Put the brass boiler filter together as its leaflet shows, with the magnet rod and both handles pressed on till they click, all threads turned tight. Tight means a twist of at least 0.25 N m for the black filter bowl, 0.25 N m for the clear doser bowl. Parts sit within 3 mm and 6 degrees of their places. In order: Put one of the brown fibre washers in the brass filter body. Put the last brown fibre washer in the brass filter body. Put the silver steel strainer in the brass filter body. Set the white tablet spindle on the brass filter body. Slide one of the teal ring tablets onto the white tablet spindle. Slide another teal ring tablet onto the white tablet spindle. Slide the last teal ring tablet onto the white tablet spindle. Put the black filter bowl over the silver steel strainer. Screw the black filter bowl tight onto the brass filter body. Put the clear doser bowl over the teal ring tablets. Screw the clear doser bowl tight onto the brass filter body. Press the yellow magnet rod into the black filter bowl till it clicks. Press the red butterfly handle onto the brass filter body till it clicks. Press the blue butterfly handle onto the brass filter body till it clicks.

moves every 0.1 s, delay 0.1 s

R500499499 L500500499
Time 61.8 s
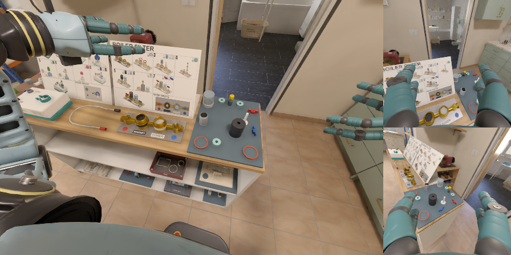C552 R591562311447535577576478562112t519434631i519566631m481566631r481434631e607598217 L457534343555528578582496443111t519566631i519434631m481434631r481566631e396587287 E517552

B501503505
B503511517
B505522533
L494501501 B507532548
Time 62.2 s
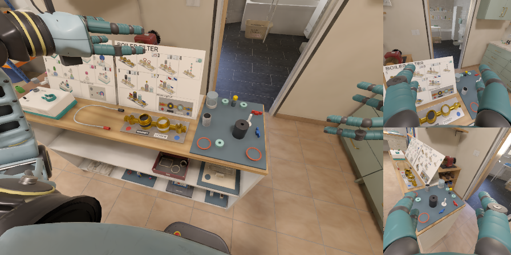C552 R590562312447534577576479562112t519434631i519566631m481566631r481434631e607598216 L457534343555528579582496443111t519566631i519434631m481434631r481566631e396587289 E517552

B508541560
R495499500 B509546567
B510548570
B509546569
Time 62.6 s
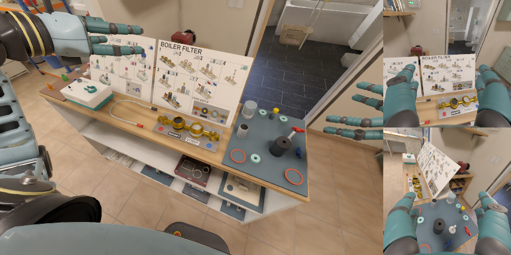C552 R590562311447535577576479562112t519434631i519566631m481566631r481434631e610598212 L457534343555528578582496443111t519566631i519434631m481434631r481566631e400587288 E517552

B508542564
B507536554
B506527540
B504516523
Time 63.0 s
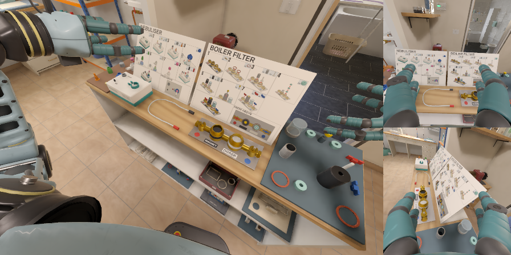C552 R591562311447535577576478562112t519434631i519566631m481566631r481434631e610598214 L457534342556528578582495443111t519566631i519434631m481434631r481566631e399587287 E517552

hold
hold
hold
hold
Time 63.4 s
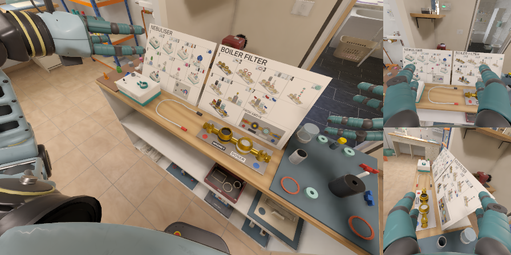C552 R591562311447535577576479562112t519434631i519566631m481566631r481434631e607598217 L457534342555528578582496443111t519566631i519434631m481434631r481566631e395587287 E517552

hold
hold
hold
hold
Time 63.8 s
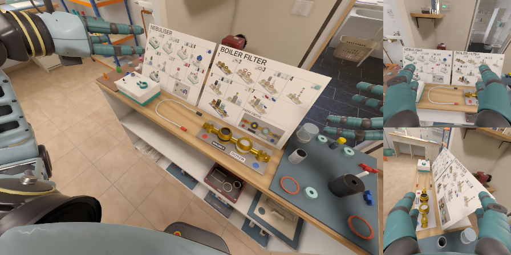C552 R591562311447535577576478562112t519434631i519566631m481566631r481434631e608598217 L457534343555528578582496443111t519566631i519434631m481434631r481566631e396587287 E517552

hold
E486499
E459497
E424495
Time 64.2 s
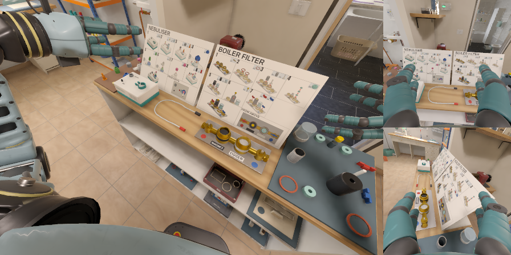C552 R586562316443535574572479565112t519434631i519566631m481566631r481434631e608598223 L451534340551528581585496448111t519566631i519434631m481434631r481566631e393587282 E514551

E395493
E378492
E378492
E396494
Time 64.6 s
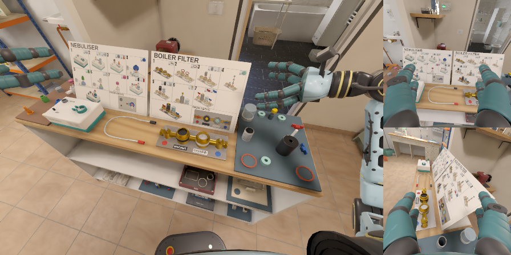C550 R538563346416535541535479591112t519434631i519566631m481566631r481434631e599599273 L407535307509528596600496492111t519566631i519434631m481434631r481566631e381588228 E487550

E430496
hold
hold
hold
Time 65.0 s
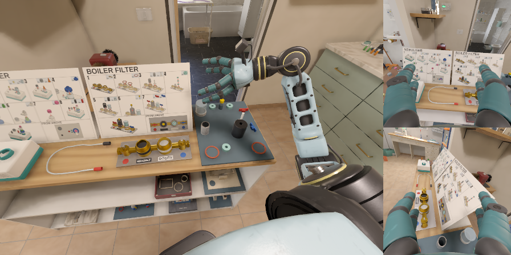C549 R510563352408535520513479597112t519434631i519566631m481566631r481434631e587599295 L391535283486528595599496515111t519566631i519434631m481434631r481566631e385588200 E474549

hold
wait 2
R511503496497502498500t500502500i500498500m500498500r500502500 L499503507500504500500
R523508494495504495500t500512500i500488500m500488500r500512500 L497509516499509501500
R536516491491507492500 L495524523498513501500
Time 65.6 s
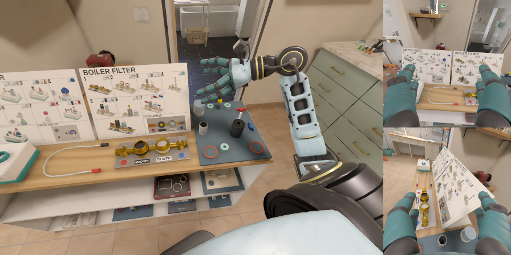C549 R510564352409536519513480597112t519436631i519564631m481564631r481436631e586599296 L391536284488528595599496514111t519566631i519434631m481434631r481566631e385588199 E473549

R544522489488509489500t500511500i500489500m500489500r500511500 L494539525498515501500
R546528488486511488500t500509499i500490499m500490499r500510499 L497553521499515501500
R546531488486512487500t500508500i500489501m500489501r500511501 L502560515499513501500
R543533489486513487500t500503500i500497500m500497500r500503500 L508563509499512501500
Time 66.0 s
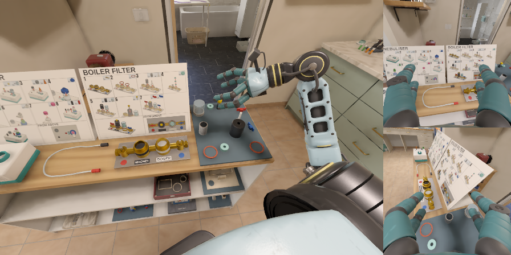C549 R525572348416549523522491597082t519451631i519550631m481550631r481450631e591600288 L389550292505530595600497496111t519566631i519434631m481434631r481566631e390596200 E473549

R542535490487514487500t500509500i500488500m500488500r500512500 L513562505499511501500
R540536490487515487500t500499500i500501499m500501499r500499499 L518562502499511501500
R538537490487515487500t500498500 L522561500499511500500
R536537490488515487500 L526559497499511500500
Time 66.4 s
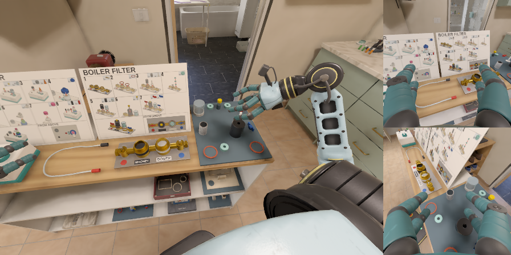C549 R539584345429564528538502593072t519455631i519543631m481543631r481457631e594601278 L394572294517531594598499482111t519566631i519434631m481434631r481566631e404609195 E473549

R534537491489516487500e513494471 L529557495499511500500
R532537492489517487500e513493471 L533555492500511501500
R531537492490517487500 L537552491500512501500
R529536492491517487500 L539548489500512501500
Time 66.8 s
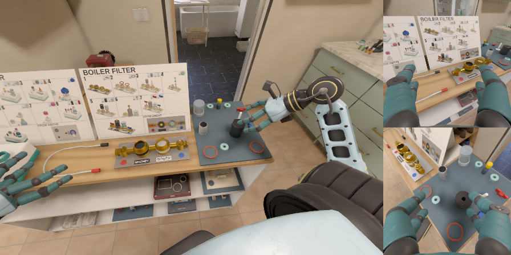C549 R553600342447579530558508581078t519453631i519547631m481547631r481453631e598601266 L406594292531531590595499468111t519566631i519434631m481434631r481566631e422615185 E473549

R527536493492518488500 L541543489499513500500
R524534493492518488500 L539537489499512500500
R521532494493518489500 L536530490500511500500
R517528495494516489500 L531522492500510500500
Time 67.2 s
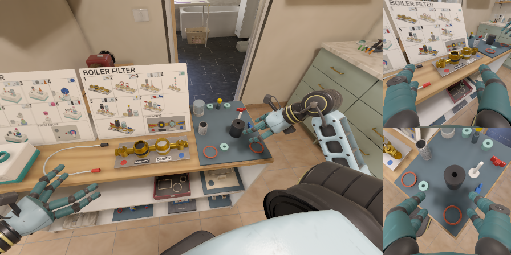C549 R561611340462587532573506569078t519453631i519547631m481547631r481453631e599601260 L419607289542531585590500456111t519566631i519434631m481434631r481566631e430615180 E473549

R512524497496514491500 L526516494500508500500
R507518498497511492500 L519510496500506500500
R503513498498509494500 L512506498500504500500
R501509498
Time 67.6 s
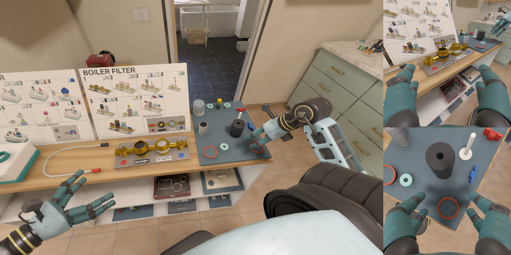C549 R566620340478592532584501555078t519453631i519547631m481547631r481453631e599600256 L428612287549531581585500448111t519566631i519434631m481434631r481566631e434614176 E473549

R500507499499503498500 L502501499
R500505499
hold
hold
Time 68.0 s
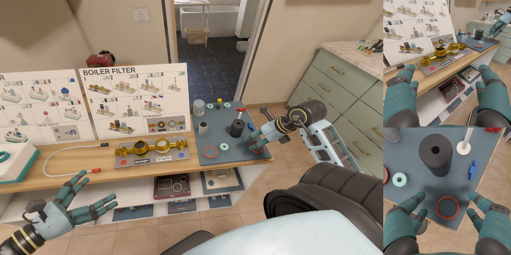C549 R566622339481593531585500552078t519453631i519547631m481547631r481453631e599600255 L429613287550531581585500447111t519566631i519434631m481434631r481566631e434614176 E473549

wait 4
R499499499 L499500499
hold
hold
hold
R500506500t500504500i500495500m500495500r500505500
R500512500
R501517500t500504500i500495500r500505500
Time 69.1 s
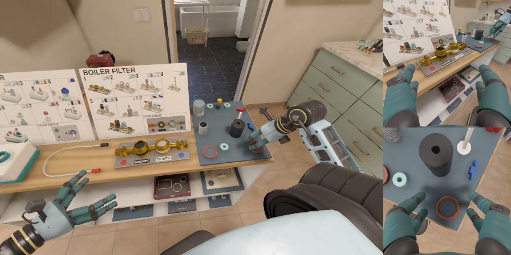C549 R566623339480593531585500552074t519455631i519545631m481545631r481455631e599600255 L429613287550531581585500447111t519566631i519434631m481434631r481566631e434614176 E473549

R500518500t500508500i500488500m500488500r500512500 L500499499
R500514500501500500500t500501500i500498500m500498500r500502500
R500509500i500501500m500501500r500499500
R500505499t500498500
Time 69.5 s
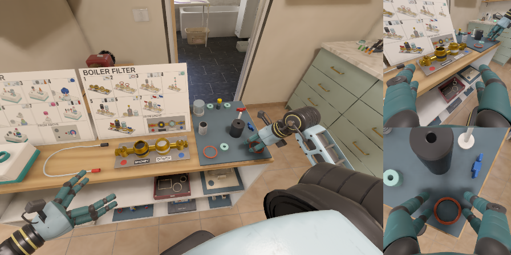C549 R566628340480593531585500552061t519461631i519537631m481538631r481463631e598600253 L429613287550531581585500447111t519566631i519434631m481434631r481566631e434614176 E473549

hold
hold
hold
Rt500505500i500495500m500495500r500505500
hold
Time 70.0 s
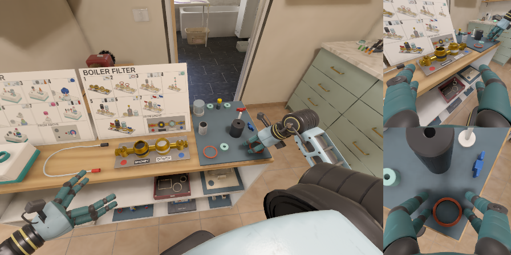C549 R566629340480593532585500552066t519459631i519541631m481541631r481459631e598600252 L429613287550531581585500447111t519566631i519434631m481434631r481566631e434614176 E473549

Rt500505500i500495500m500495500r500505500
Rt500501500i500498500m500498500r500502500
Rt500505499i500491499m500491499r500509499
Rt500511498i500483497m500482497r500518497
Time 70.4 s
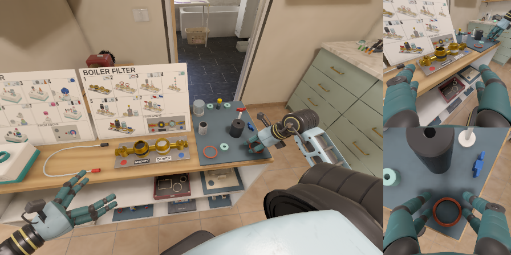C549 R566629340480593532585500552056t519464631i519536631m481537631r481463631e598600252 L429613287550531581585500447111t519566631i519434631m481434631r481566631e434614176 E473549

Rt500517496i500475494m500474494r500526494
Rt500497501i500505501m500499501r500501501
hold
hold
